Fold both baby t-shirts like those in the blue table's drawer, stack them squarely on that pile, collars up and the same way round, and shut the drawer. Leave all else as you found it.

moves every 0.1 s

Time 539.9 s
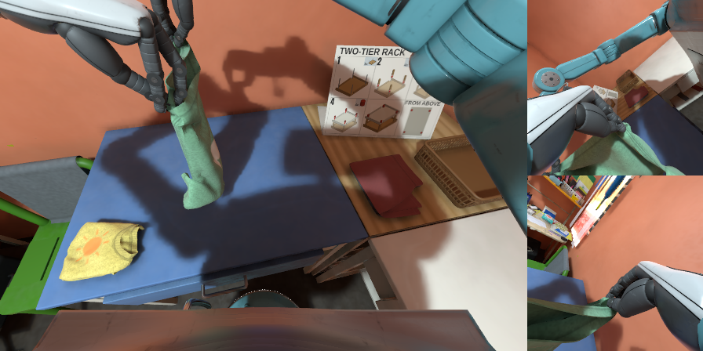C554 R459535356469594516418465545000t514544622i521551625m504552624e555518305 L468535307520598506406521472000t510452622i520463620m505444628e376522272 E500555

hold
hold
hold
hold
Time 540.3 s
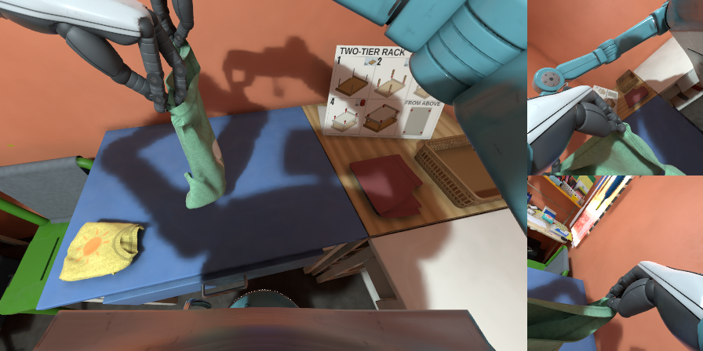C554 R459535356469594516418465545000t514544622i521551625m504552624e555518305 L468535307520598506406521472000t510452622i520463620m505444628e376522272 E500555

hold
hold
hold
hold
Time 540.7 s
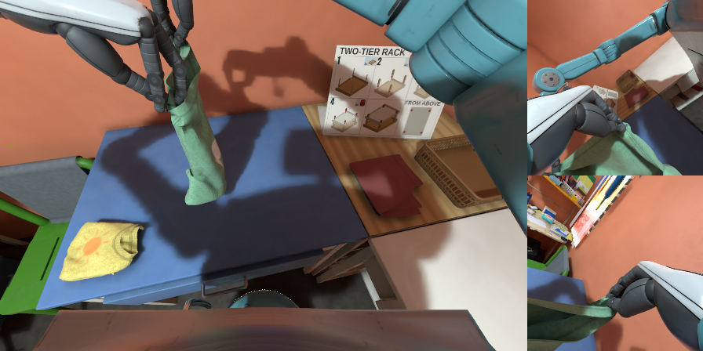C554 R459535356469594516418465545000t514544622i521551625m504552624e555518305 L468535307520598506406521472000t510452622i520463620m505444628e376522272 E500555

hold
hold
hold
hold
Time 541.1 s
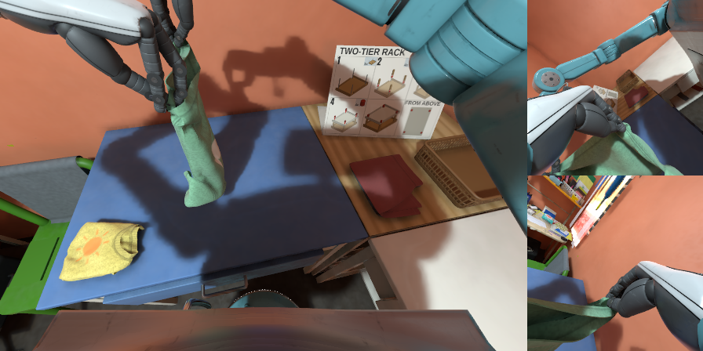C554 R459535356469594516418465545000t514544622i521551625m504552624e555518305 L468535307520598506406521472000t510452622i520463620m505444628e376522272 E500555

hold
hold
hold
hold
hold
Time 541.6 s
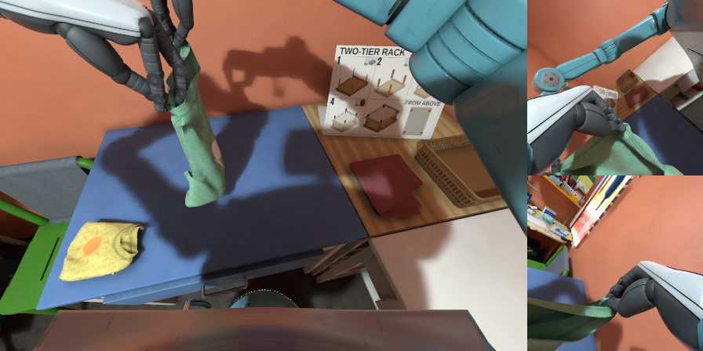C554 R459535356469594516418465545000t514544622i521551625m504552624e555518305 L468535307520598506406521472000t510452622i520463620m505444628e376522272 E500555

hold
hold
hold
hold
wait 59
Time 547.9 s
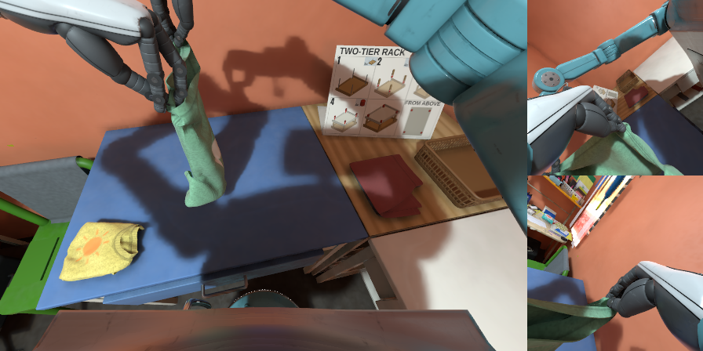C554 R459535356469594516418465545000t514544622i521551625m504552624e555518305 L468535307520598506406521473000t510452622i520463620m505444628e376522272 E500555

R490500501 L492500491
R481501503e479496497 L486500484
R483500502500500499500 L487500486
hold
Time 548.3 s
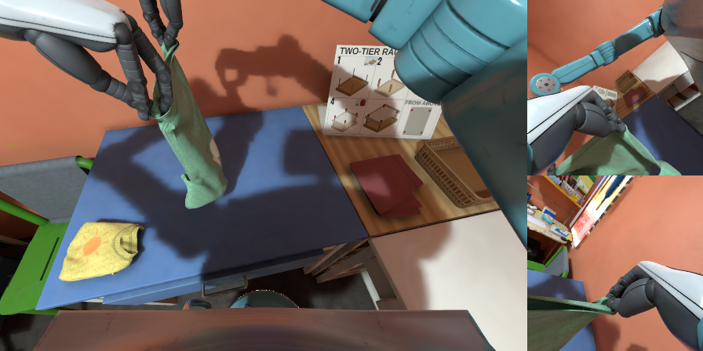C554 R454535356470594516417466545000t514544622i521551625m504552624e549517304 L465535302520598506406521472000t510452622i520463620m505444628e374523267 E500555

R501500501
hold
hold
hold
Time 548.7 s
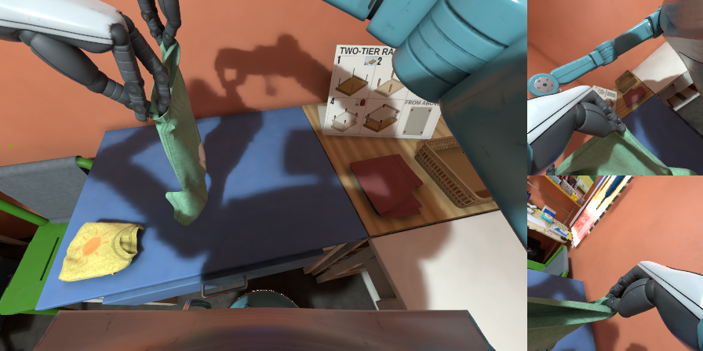C554 R453535356470594516417466545000t514544622i521551625m504552624e548517304 L464535302520598506406521473000t510452622i520463620m505444628e373523267 E500555

hold
hold
hold
hold
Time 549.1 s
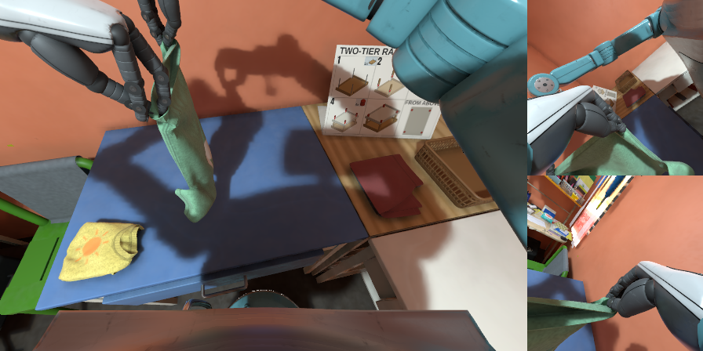C554 R453535356470594516417466545000t514544622i521551625m504552624e548517304 L464535302520598506406521472000t510452622i520463620m505444628e373523267 E500555

hold
R484490496e484487493 L483490497
R475485495e473479488 L475485495e494501487
R506501500e510489499 L506502501e502498505
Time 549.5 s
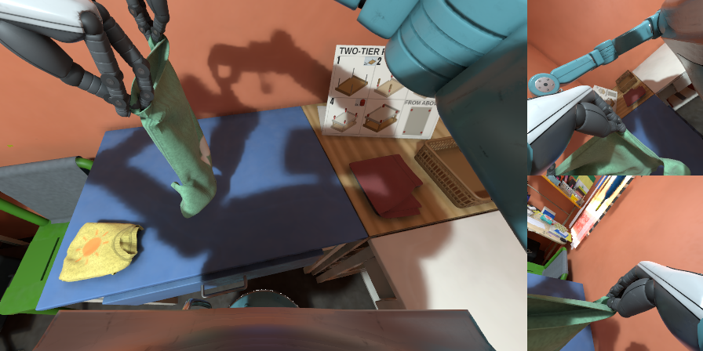C554 R448532355470594516417466545000t514544622i521551625m504552624e543513302 L459532301520598506406521472000t510452622i520463620m505444628e371524263 E500555

R542521509e547507510 L542522508e515493529
R519508507e515503505 L517507505
R471484495e464495492 L471483494
R481492492e490496497 L483492494
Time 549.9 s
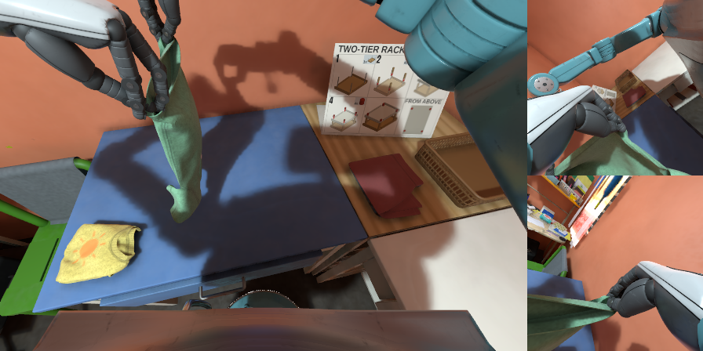C554 R450533356469594516418465545000t514544622i521551625m504552624e544512301 L461533301519598505406520472000t510451622i520463620m505444628e371522263 E500555

R527517502 L528517503
R521508509 L519508506499500501500
R476485498 L474484497
R480493491 L481493494
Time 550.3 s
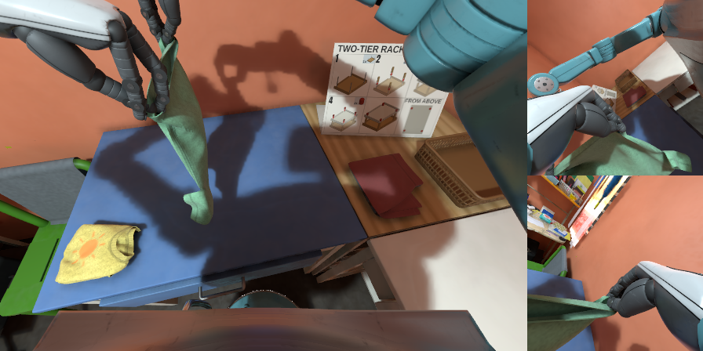C555 R451533356469594516418465545000t514544622i521551625m504553624e544512301 L461533301519598505406520472000t510451622i520463620m505444628e370523263 E500555

R528517502e538506507 L529518503
R538517513 L537517509
R501499504 L499498501
R472490490 L472489492
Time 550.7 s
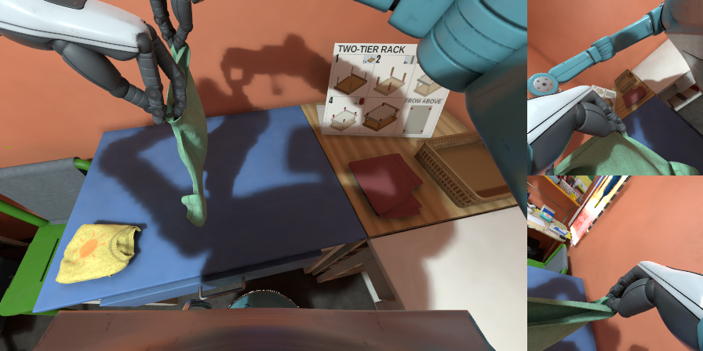C554 R456536357469594516418465545000t514544622i521551625m504553624e549513302 L466536302519598505406520472000t510451622i520463620m505444628e372523267 E500555

hold
hold
hold
hold
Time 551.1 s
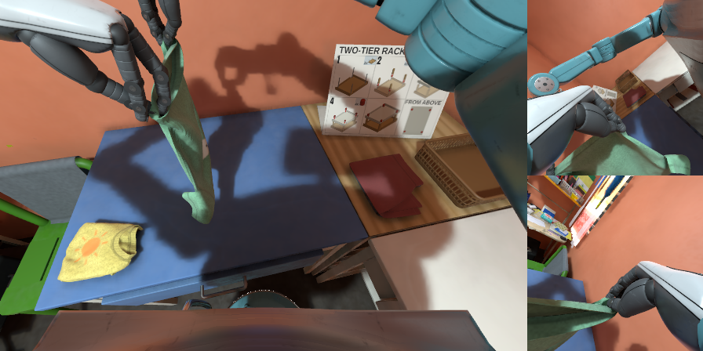C554 R454535356470594516418466545000t514544622i521551625m504553624e548512302 L464535302520598505406521472000t510451622i520463620m505444628e372523266 E500555

hold
hold
hold
hold
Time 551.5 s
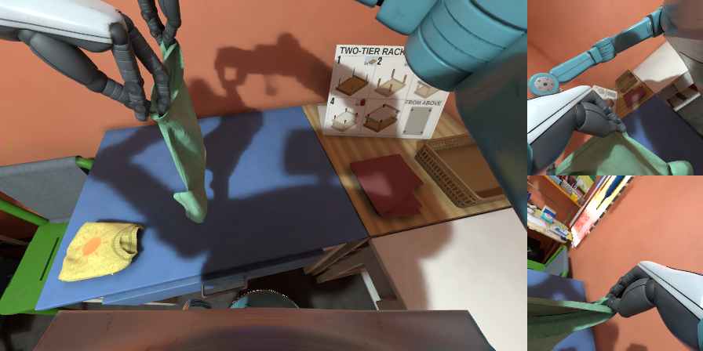C554 R453535356470594516417466545000t514544622i521551625m504553624e549513303 L464535302520598506406521472000t510451622i520463620m505444628e373523266 E500555

L499500499
hold
hold
hold
